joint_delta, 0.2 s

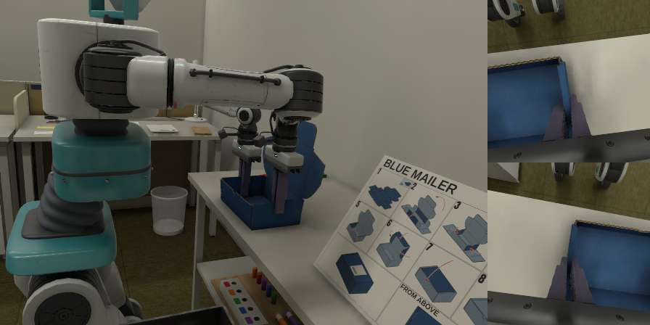R joints 89 13 -105 79 -88 75 -115, 491 -37 59, 0 -1 -100, -1 100 -1, 8. L joints 77 38 -93 90 79 -79 54, 488 193 24, 0 0 -100, -1 100 0, 9. Torso joints 358. Base. Camera -11 -870 447, 41 87 -27, 91 -40 8

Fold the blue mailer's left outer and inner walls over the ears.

R502498500498501504497497 L492498497493497508503495 T499 B500500500
